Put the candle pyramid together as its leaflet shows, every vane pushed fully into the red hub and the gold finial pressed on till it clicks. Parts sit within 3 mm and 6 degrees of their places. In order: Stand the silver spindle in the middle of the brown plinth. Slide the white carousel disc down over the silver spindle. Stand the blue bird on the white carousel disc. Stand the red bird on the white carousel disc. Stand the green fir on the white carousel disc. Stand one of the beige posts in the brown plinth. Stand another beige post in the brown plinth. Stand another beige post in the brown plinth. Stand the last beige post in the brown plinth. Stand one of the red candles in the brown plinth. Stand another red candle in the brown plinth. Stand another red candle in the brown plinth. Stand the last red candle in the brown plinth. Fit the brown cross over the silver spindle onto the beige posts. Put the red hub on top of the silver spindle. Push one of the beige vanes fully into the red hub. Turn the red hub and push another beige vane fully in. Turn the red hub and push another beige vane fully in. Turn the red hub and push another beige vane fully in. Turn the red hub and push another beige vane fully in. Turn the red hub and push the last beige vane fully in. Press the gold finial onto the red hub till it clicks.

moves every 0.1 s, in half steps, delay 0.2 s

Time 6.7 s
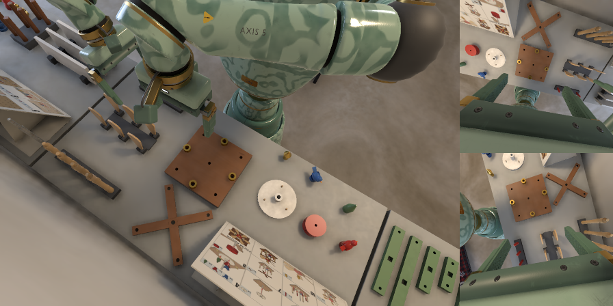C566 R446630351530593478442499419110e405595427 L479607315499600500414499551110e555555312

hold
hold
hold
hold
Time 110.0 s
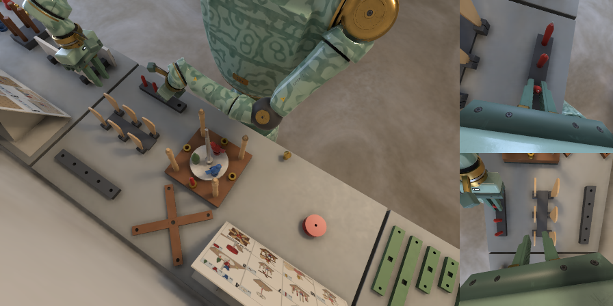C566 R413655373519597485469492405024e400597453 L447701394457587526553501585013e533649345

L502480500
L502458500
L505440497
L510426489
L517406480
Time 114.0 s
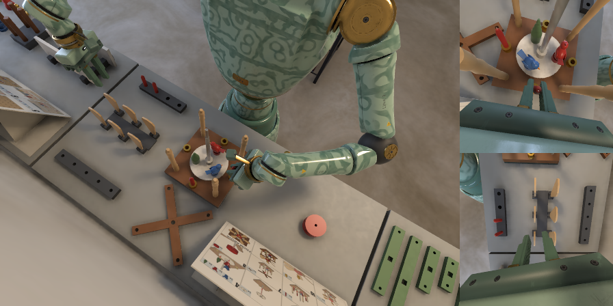C566 R413655373519597485469492405024e400597453 L510687315457586526554501584013e603644319

L500514502
L502512502
L502512500
L500512500
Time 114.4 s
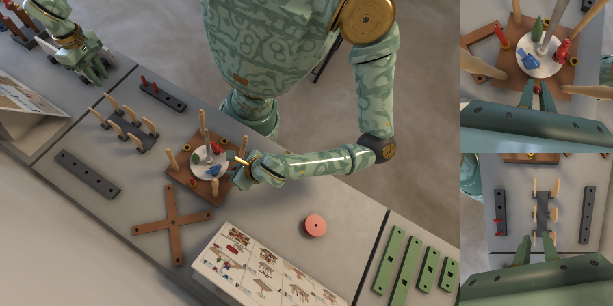C566 R413655372519597485469492405024e400597453 L510689315457586526554501584013e603645320

L500514500
L500512500
L500512500
L500512500
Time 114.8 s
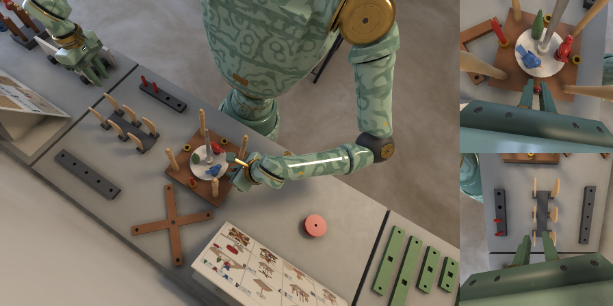C566 R413655372519597485469492405024e400597453 L510692315457586526554501584013e603646321

hold
L502502500
hold
hold
R512512514502490498500 L502502500500500500511
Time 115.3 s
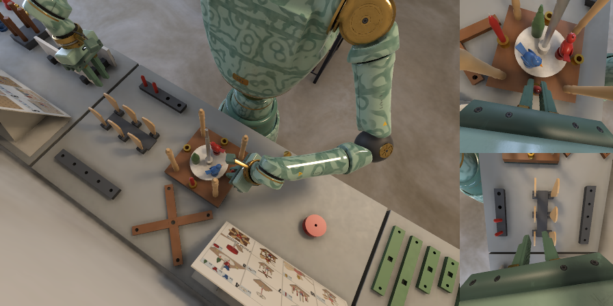C566 R413655373519597485469492405024e400597453 L510694315457586526554501584013e603647322

R524528530504478499500 L502500500
R537546550505464497500 L507488497
R549558564507454495500 L513470492
R557564578507452493500 L525450486
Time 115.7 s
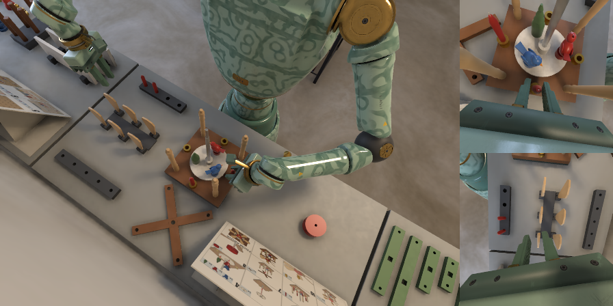C566 R415658376520597488476493403024e401598454 L510694315457586526553501584024e603647322

R558564582507458495516 L533434481
R557566576505474497500 L543428472495498495500
R554568567502490498500 L552426464487496492500
R541564547 L564432451478494486500
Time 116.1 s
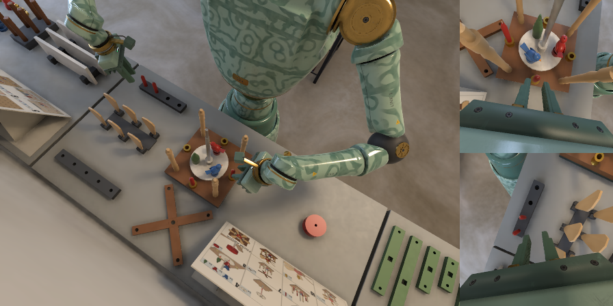C566 R428673393526597501511498401038e403600461 L516682311457587525553501585024e608641318

R527556524500500500500 L576438439471490481500e545438487
R515536508 L582442432465488478500e544438493
R506514501 L584444430463488476500e541438496
L581446436465488478500
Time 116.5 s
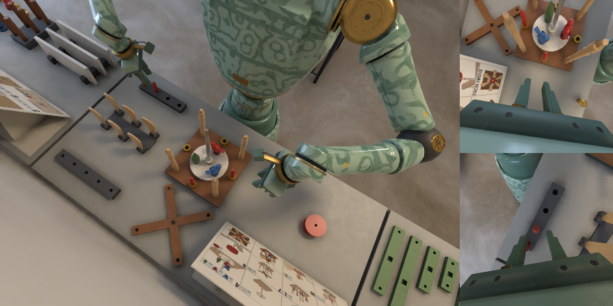C566 R436686401527596503513499401040e404603464 L530668300466594506548512587024e617628314

R500500502 L572448442469490481500
L555458456476492484500
R500500500 L537470469483494489500
L519486485491498494500
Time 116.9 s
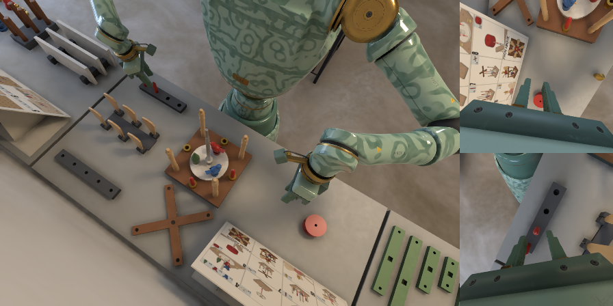C566 R436687401526596503513499401040e404604463 L546657287480596481544526586024e626615314

hold
hold
L500498500
L500498500
R500502500
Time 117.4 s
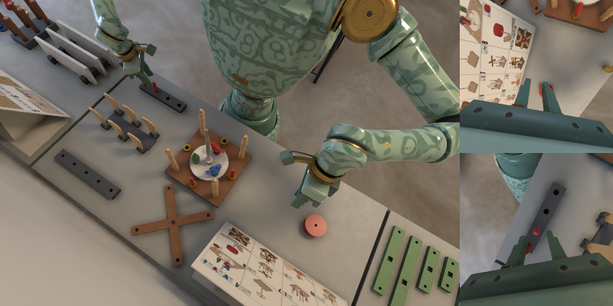C566 R436687401526596503513499401040e404604463 L550654284484596475544529585024e628612315

R504518501
R510534502500498500500
R512546504
R512546502e497518479
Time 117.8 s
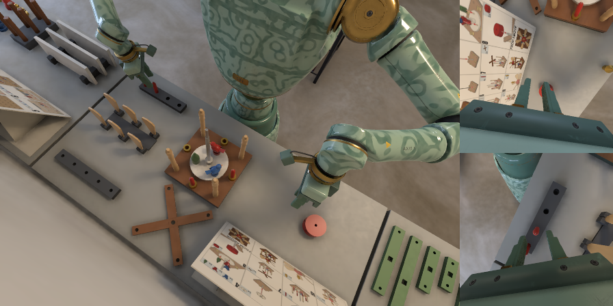C566 R437689401527596502513499401040e404604463 L550654284484596475544529585024e628612315

R510538502
R508526501
R506514503
hold
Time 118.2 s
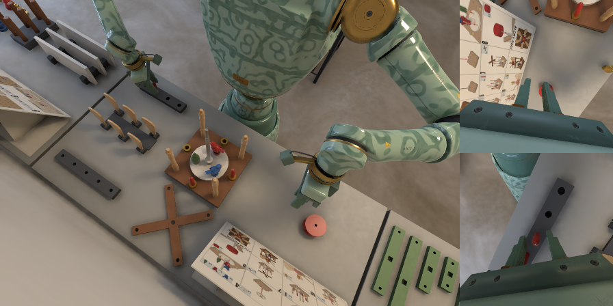C566 R439697401527596503514499401040e403608459 L550654284484596475544529585024e628612315

hold
R500498500500500500460
hold
hold
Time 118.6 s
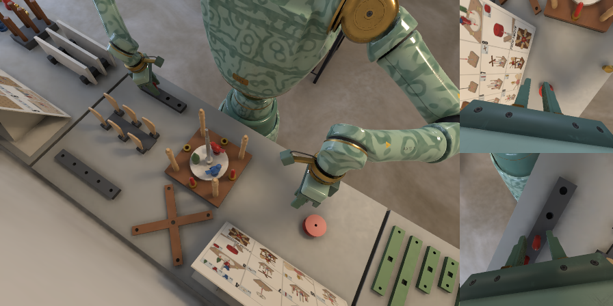C566 R440700402527596503514499401040e403609458 L550654284484596475544529585024e628612315

hold
hold
hold
R500482500
R500462498
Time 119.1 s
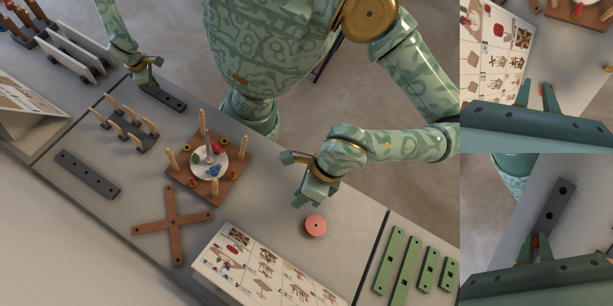C566 R440700402527596503514499401013e403609458 L550654284484596475544529585024e628612315

R506450489500504500500
R515448472500510500500
R533456442500518500500
R550468415500526500500
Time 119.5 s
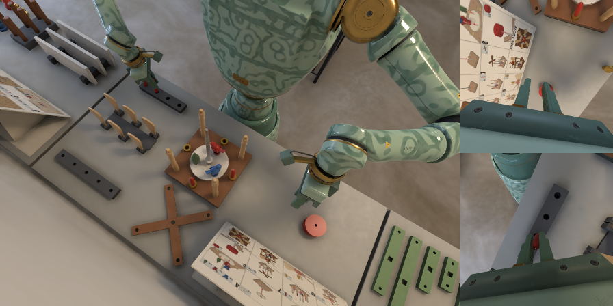C566 R440692400526596502512499401013e403607460 L550654284484596475544529585024e628612315

R558480400500532500500
R559488394500534500500
R557492394500534500500e505528389
R557490394498534500500e513522389
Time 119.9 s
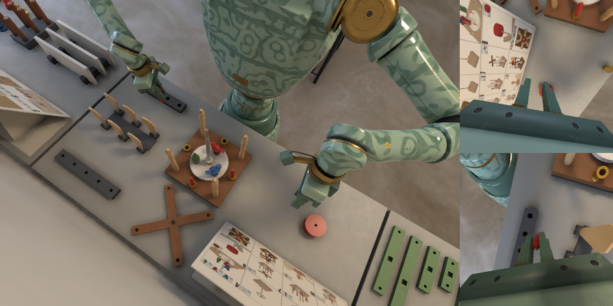C566 R451685382526596497492500400013e401611446 L550654284484596475544529585024e628612315

R557488394498534500500e521518392
R557486394498534500500
R557486396498534500500
R554494403498532500500
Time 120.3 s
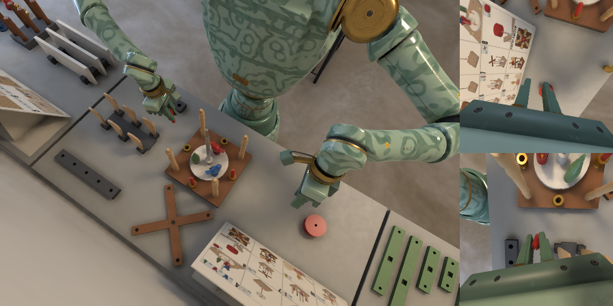C566 R463683359525596491467500406013e404617422 L550654284484596475544529585024e628612315

R542514428498526500500
R525530455498516500500
R511528480
R501514494
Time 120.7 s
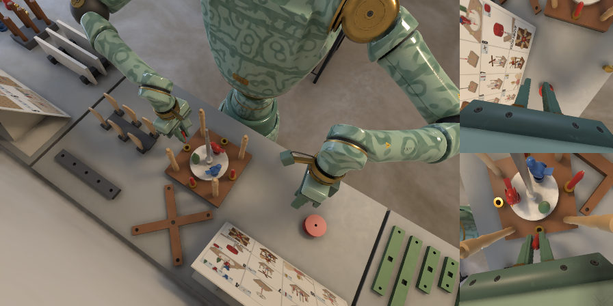C566 R473683342523596487450500414013e412619403 L550654284484596475544529585024e628612315

R498506502
hold
hold
hold
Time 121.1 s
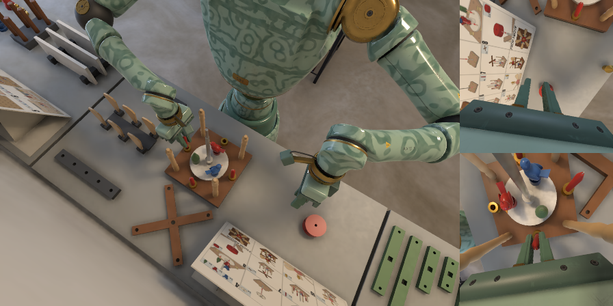C566 R474687339523596485447500415013e414622401 L550654284484596475544529585024e628612315

hold
R502506502
R502512502
R502514502
R500512502
R500514502
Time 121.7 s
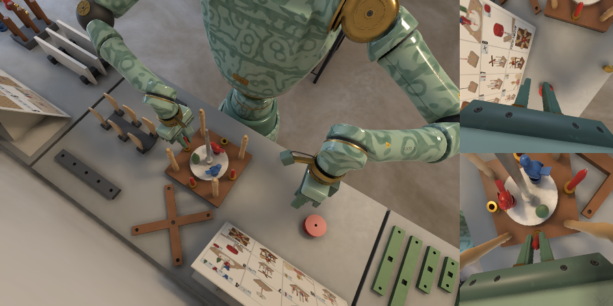C566 R474689339523596485447500415013e415623401 L550654284484596475544529585024e628612315

R500516502
R500516500
R500514500
R500508502
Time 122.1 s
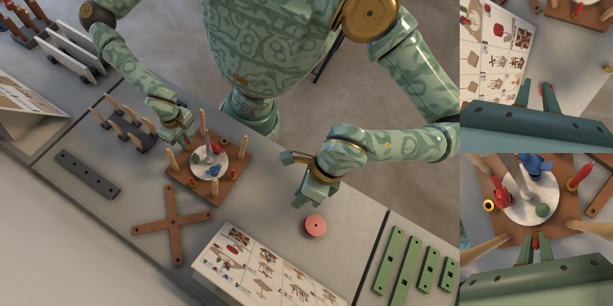C566 R474692339523596485447499415013e415625402 L550654284484596475544529585024e628612315

R500502502500502502500
hold
hold
R500502502500500500511
